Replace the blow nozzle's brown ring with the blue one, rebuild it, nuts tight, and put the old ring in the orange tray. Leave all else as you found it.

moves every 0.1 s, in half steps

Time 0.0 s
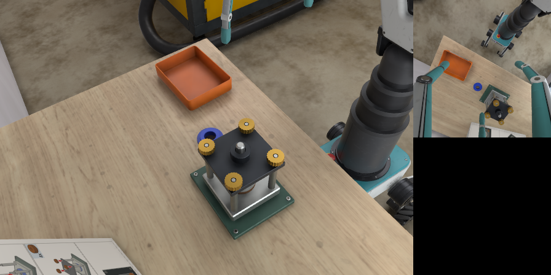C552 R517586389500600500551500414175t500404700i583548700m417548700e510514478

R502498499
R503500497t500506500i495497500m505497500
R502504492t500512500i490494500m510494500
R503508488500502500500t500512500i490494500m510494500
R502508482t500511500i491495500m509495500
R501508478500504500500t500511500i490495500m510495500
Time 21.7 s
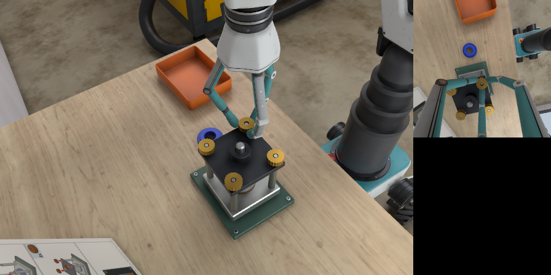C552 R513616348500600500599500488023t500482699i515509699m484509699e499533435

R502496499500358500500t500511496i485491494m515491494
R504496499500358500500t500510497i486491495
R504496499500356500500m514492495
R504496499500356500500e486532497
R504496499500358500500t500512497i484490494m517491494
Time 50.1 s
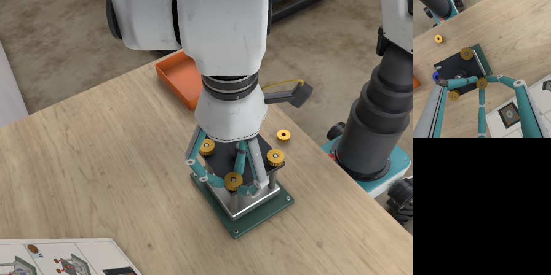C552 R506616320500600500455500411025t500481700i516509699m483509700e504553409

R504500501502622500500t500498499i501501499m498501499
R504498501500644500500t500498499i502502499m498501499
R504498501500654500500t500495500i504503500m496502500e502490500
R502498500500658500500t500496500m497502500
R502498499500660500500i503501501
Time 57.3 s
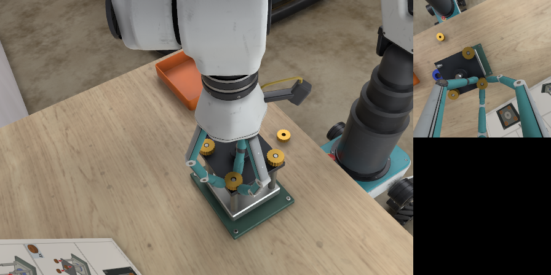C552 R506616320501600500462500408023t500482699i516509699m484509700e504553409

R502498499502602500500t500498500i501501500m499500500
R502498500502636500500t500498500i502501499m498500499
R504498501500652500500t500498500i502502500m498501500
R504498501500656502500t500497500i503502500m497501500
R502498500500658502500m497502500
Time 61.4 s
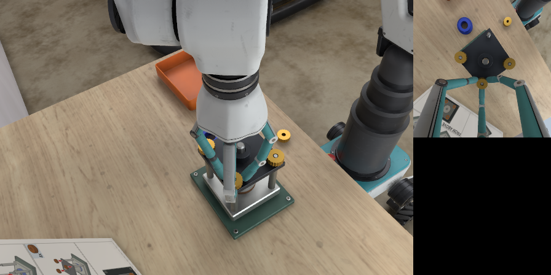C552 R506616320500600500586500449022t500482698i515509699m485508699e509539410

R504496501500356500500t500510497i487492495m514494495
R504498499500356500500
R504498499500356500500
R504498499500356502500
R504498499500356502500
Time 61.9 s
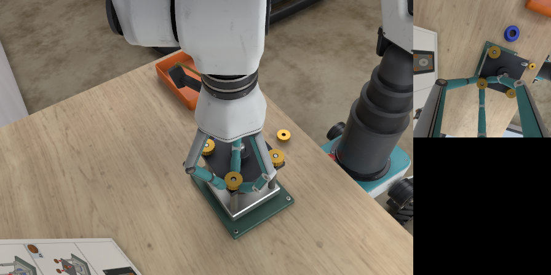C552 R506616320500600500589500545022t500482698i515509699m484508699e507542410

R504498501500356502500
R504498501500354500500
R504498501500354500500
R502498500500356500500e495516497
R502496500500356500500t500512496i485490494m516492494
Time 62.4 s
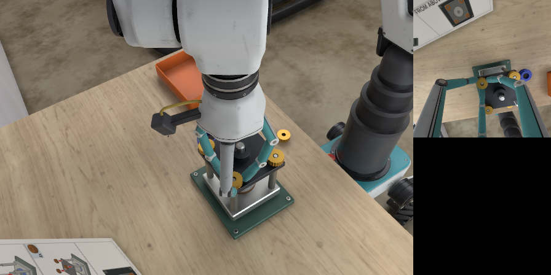C552 R506616320500600500508500600022t500482698i515509699m485508699e506546410

R504496499500356500500t500510497i487491495m514494495
R504498499500356500500
R504498501500356500500
R502496500500356500500
R502498500500356500500
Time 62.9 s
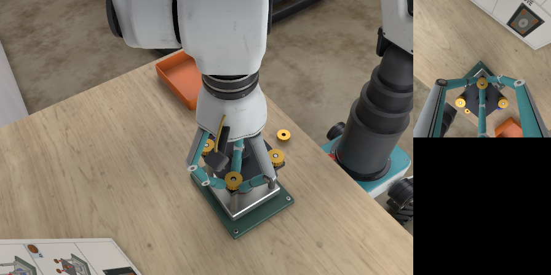C552 R506616320500600500420500560023t500482698i516509699m485509699e505549409

R502498499500356500500
R504498499500356500500
R504498499500356500500m513493495e499512496
R504498499500356500500
R504496501500356500500
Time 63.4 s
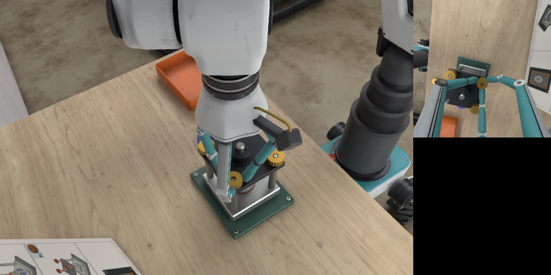C552 R506616320500600500406500465023t500482698i515509699m485509699e504551409

R502496500500354500500
R502498500500362500500
R504498499500400500500
R504498499500444500500
hold
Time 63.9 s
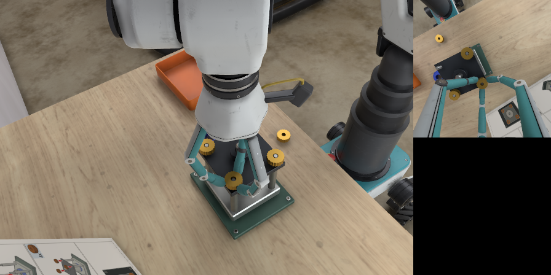C552 R506616320500600500462500408023t500482698i515509699m485509699e504553409

hold
hold
hold
R504498501500506500500t500505499i493496498m507496498
R504496501500518500500t500501500i500500501m501500500
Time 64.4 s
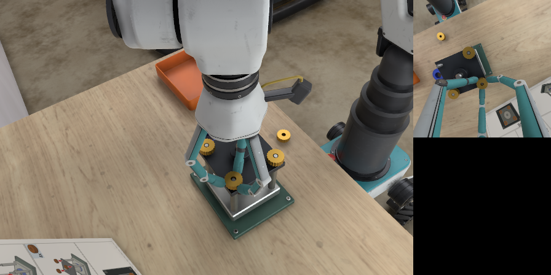C552 R506616320500600500463500407023t500482699i515509699m484509699e504554409

R504496501500560500500t500499500i501500500m499500500
R502498499500604500500t500498500i501501500m499500500e505488495
R502498499500636500500t500497500i502501500m498500500
R502498500502650500500t500497500i502502500m498501500
R504498501500656500500
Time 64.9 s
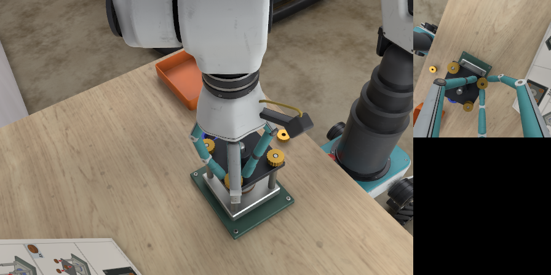C552 R506616320500600500409500459030t500479699i518511699m481511699e504551409

R502500500500658500500t500498500i502501500m498501500
R502498499500658500500i502501500m498501500
R502498500500658500500t500498501
R502498499500660500500
R504498499500660500500
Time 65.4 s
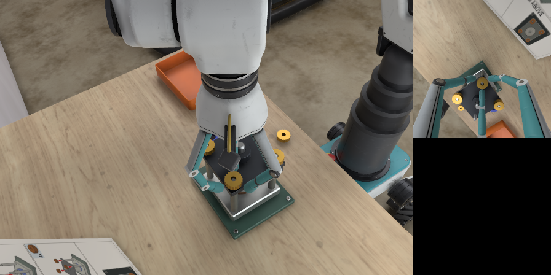C552 R506616320501600500423501564035t500476700i520512699m479512700e505549410

R504498501500660500500i501500500
R502498500502658500500e509482498
R502498500502658500500
R502498499502658500500
R504498499500660502500
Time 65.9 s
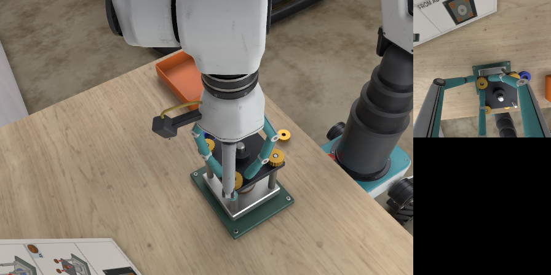C552 R506616320500600500523500597036t500476700i521512699m479512700e506546410

R504498499500660502500
R504498501500658500500
R504498499500658500500
R502498499500658500500e511482499
R502498499500660500500
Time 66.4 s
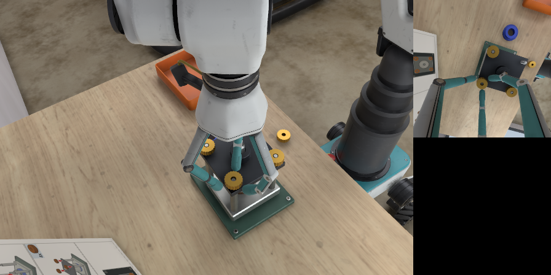C552 R506616320500600500598500522036t500476700i521512699m479512700e507542410

R504498501500660500500
R502498500500658500500
R502498500500658500500
R502498499500658500500
R502496499500660500500e519478490
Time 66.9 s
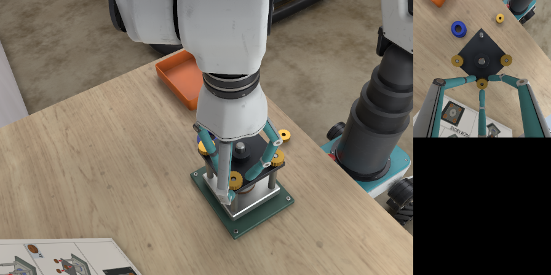C552 R506616320500600500563500422036t500476700i521512699m479512700e510538410

R502498499500652500500
R502498500500610500500
R504498501500562500500
hold
hold
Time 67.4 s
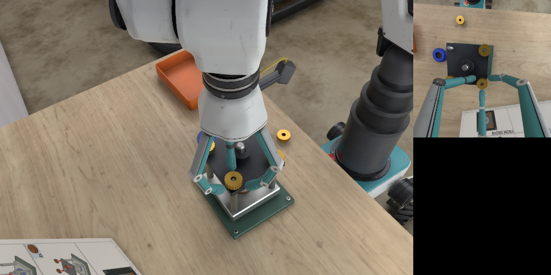C552 R506616320500600500508500400036t500476700i521512699m479512700e512534409

hold
hold
R502498499500496500500t500506500i496498500m504497500
R502498499500490500500
R502498499500476500500t500506500i496498500m504497500
R502498500500458500500t500504500i496498500m505498500
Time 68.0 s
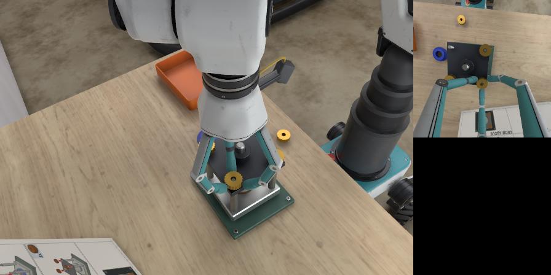C552 R506616320500600500513500401027t500481700i518510699m483509700e512534409

R502498500500426500500t500501500i496498500m501500500
R502498499500394500500t500504499i496498499m505498499
R502498499500372500500t500510496i489493496m513493495
R502498499500362500500t500513495i486491494m517492493
R504498499500358500500m516492494
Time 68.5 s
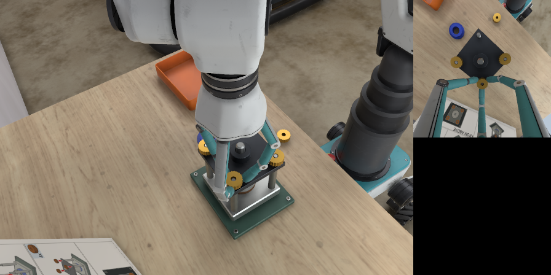C552 R505616320500600500574500433023t500483699i515509699m484508699e510538410

R504498499500356500500
R504496499500354500500m514492495
R504498499500354500500i487492495e493520496
R504496499500356502500
R504496499500356502500
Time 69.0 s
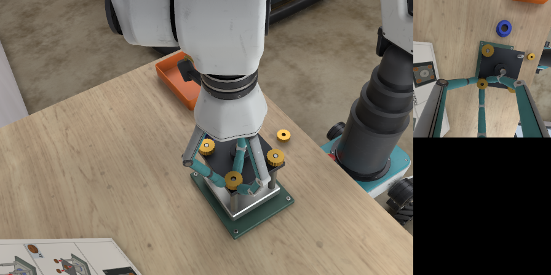C552 R505616320500600500596500527022t500483699i515509699m484508699e508542410

R504498501500356500500
R504498501500356500500
R504496501500356500500
R504496501500356500500t500513496i487491494m516492494
R504496501500356500500t500512497i488491495m515493495
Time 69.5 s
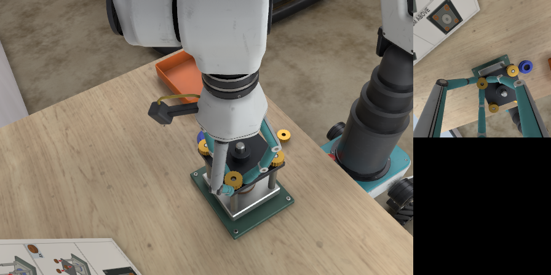C552 R506616320500600500528500596022t500483699i515509699m484508699e506546410

R504496501500356500500t500513496i485490494m517492494e496514499
R504496501500356500500t500515495i483490493m518490493
R504498501500354500500t500514496i485491494m516491494
R502498500500354500500t500512496i487492495m513492495
R502496500500356500500t500513496i485491494m516491494
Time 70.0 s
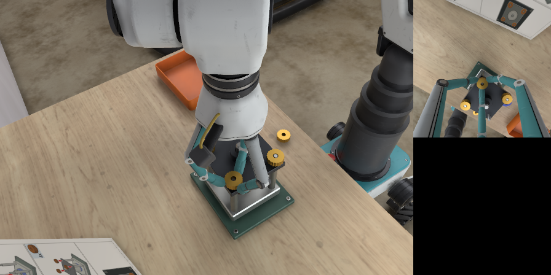C552 R506616320500600500433500574022t500483699i516509699m485508699e505548409

R502496500500356500500t500511497i487492495m514492495
R502498500500356500500
R502496500500356500500
R502496500500356500500
R502498499500356500500
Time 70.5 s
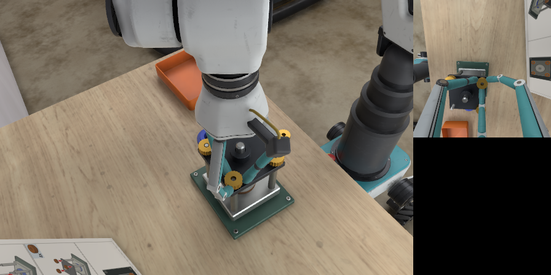C552 R506616320500600500401500483022t500483699i516509699m485508699e504551409

R502498499500356500500e501508496
R504498499500356500500
R504496499500362500500
R504498501500400500500
R502498500500442500500
